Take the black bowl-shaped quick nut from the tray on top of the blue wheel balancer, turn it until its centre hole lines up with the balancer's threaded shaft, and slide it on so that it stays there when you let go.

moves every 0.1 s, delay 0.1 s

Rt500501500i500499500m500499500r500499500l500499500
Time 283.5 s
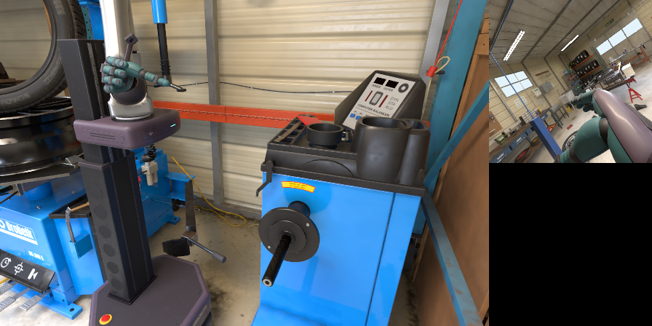C522 R448513403586514450457466416096t515488623i521606624m504606625r487607622l472604602e403442491

R507500498499499502500t500512501i500488501m500488500r500488500l500491505
R519500496498497505500t500511501i500487501l500492504
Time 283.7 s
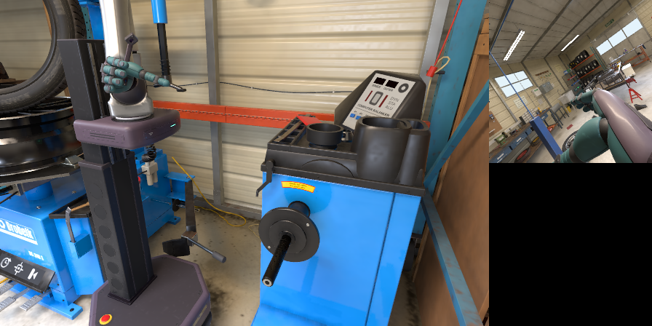C522 R448513403586514450457466416096t515489623i521604625m504606625r487606622l472603603e403442490

R537501498497493509500t500514501i500487501m500488500r500489500
R552503502495491512500t500513500i500488500m500488500r500488500l501489503
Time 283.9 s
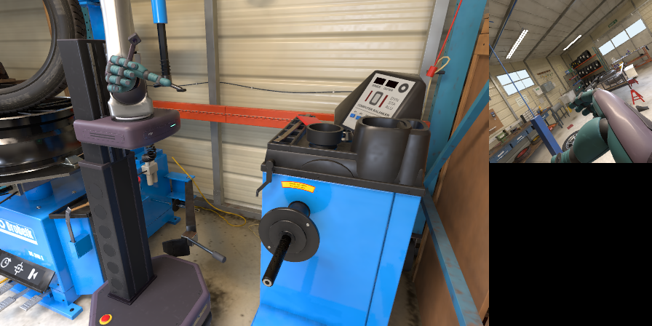C522 R452513402586516452460464416081t515499624i521593625m504596625r487596622l472596607e404442490

R560505510494489514500t500513500i500489500m500488500r500488500l500487502
R561507518494489515500t500512500i500490500m500488500r500488500l500487501
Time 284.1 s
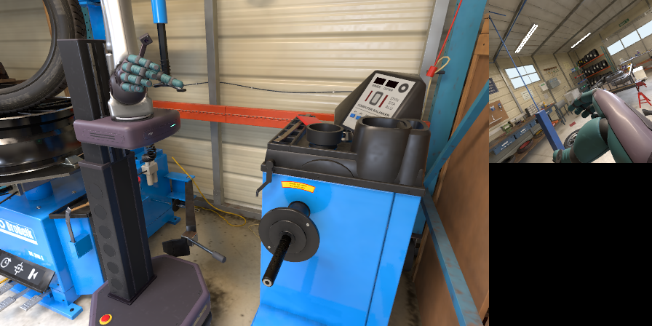C522 R462514403587522456468458415065t515507625i521586626m504588625r488589622l473589609e405442487

R559508527494489514500t500501500i500499500m500496500r500494500l500496499
R556510535494489514500t501512499i500494499m500497499r500494500l500499499
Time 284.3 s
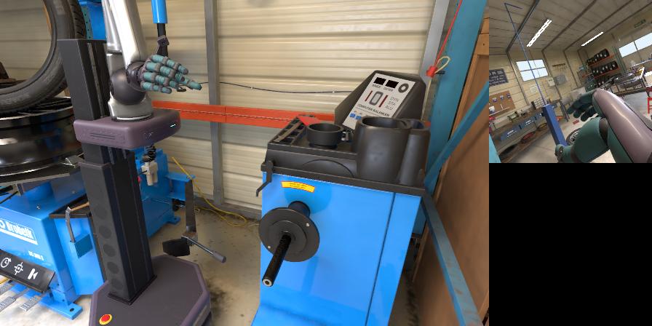C522 R475516407588530462480451415052t515514625i521580626m504581625r488581622l473580609e407442485

R552511540494490513500t500502500i500495500m500495500r500495500l500498500
R549512543495490513500t500503500i500495500
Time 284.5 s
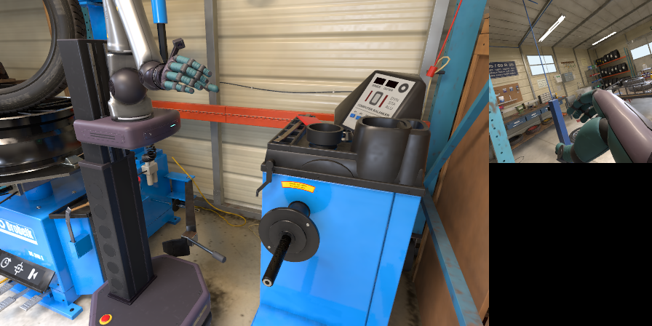C522 R485518414587536467489447416045t516519624i521577625m504579625r488578622l473580609e409442484

R546513546495491512500t500499500i500499500m500499500
R544514548495491512500t501517497i500492499m500497499
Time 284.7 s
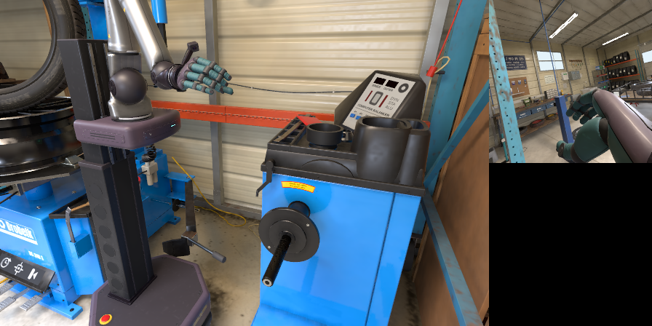C522 R491520420587540470496445417044t515517624i521576625m504577625r488576622l473578609e410442484

R543515550495491511500t500501500i500499500m500499500
R541515551496491511500t500510498i500494499m500495499
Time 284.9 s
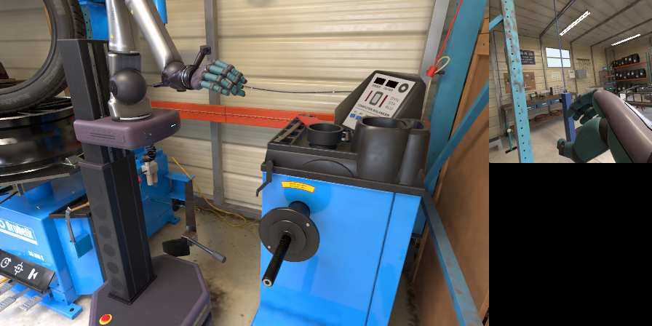C522 R499523429585545472504442419034t516525623i521572625m504576625r488576622l473578609e412442483

R539515552496492511500t499492501i500504500m500500501
R538515553496492510500
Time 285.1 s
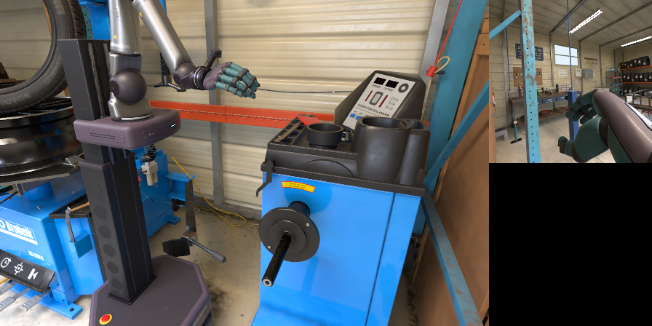C522 R508526440583551476514440421032t516526623i521571625m504574625r488576622l473578609e417443482

R537516554496492510500i500504501
R536516554496492510500
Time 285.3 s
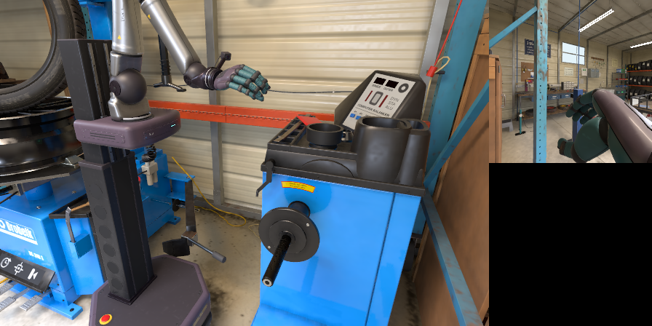C522 R515530450580556479521439423041t515519624i521575625m504575626r488576622l473578609e421444482

R535516554496492510500
R534517555496492510500
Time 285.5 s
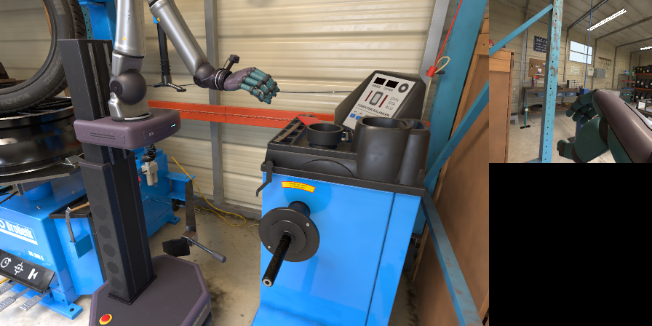C522 R519532457578559480527439425041t515519624i521575626m504575626r488576622l473578609e424445482

R533517555496492510500
R533518555496492510500
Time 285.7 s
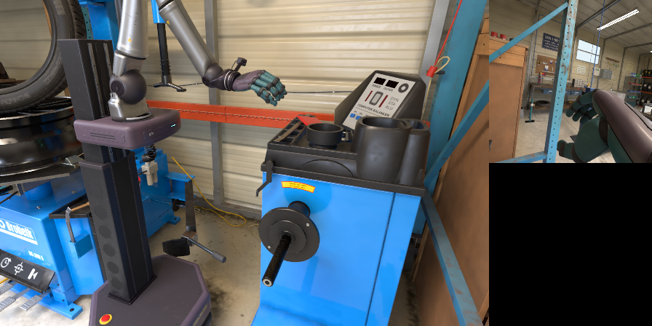C522 R527536469575564483536439429041t515519624i521575626m504575626r488576622l473578609e432447482

R533518555496492510500
R532519555496492511500
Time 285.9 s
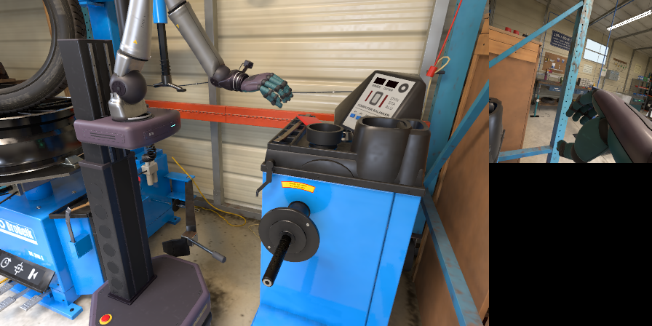C522 R531539477572567484541440432041t515519624i521575626m504575626r488576622l473578609e435448483

R532519555496491511500e534517507
R532519555496491511500
